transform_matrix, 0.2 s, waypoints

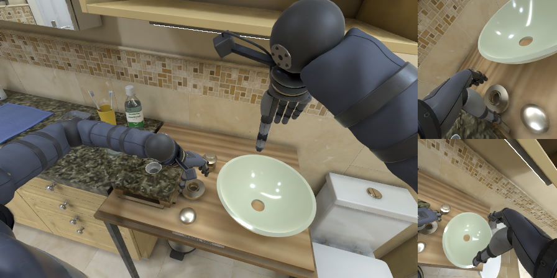R 473 -183 1246, 0 0 -100, 100 0 0, 96, tips 15 -12 123, 21 106 124, 4 106 125, -13 107 122, -28 104 102. L 490 -3 954, 0 0 -100, -94 34 0, 93, tips 15 7 124, 21 -101 125, 4 -101 125, -12 -102 122, -28 -101 104. Camera 107 -207 1481, 72 31 -62, 44 -89 7
right matrix: 0.000 1.000 -0.001 0.473 1.000 0.000 0.000 -0.183 0.000 -0.001 -1.000 1.246; gripper: 0.096; thumb: 0.015 -0.012 0.123; index: 0.021 0.106 0.124; middle: 0.004 0.106 0.125; ring: -0.013 0.107 0.122; little: -0.028 0.104 0.102
left matrix: -0.342 -0.940 -0.002 0.490 -0.940 0.342 0.003 -0.003 -0.002 0.003 -1.000 0.954; gripper: 0.093; thumb: 0.015 0.007 0.124; index: 0.021 -0.101 0.125; middle: 0.004 -0.101 0.125; ring: -0.012 -0.102 0.122; little: -0.028 -0.101 0.104

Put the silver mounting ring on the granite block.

right matrix: 0.000 1.000 0.000 0.473 1.000 0.000 0.000 -0.183 0.000 0.000 -1.000 1.246
left matrix: -0.341 -0.940 -0.001 0.490 -0.940 0.341 0.002 -0.003 -0.002 0.002 -1.000 0.953; ring: -0.013 -0.102 0.122
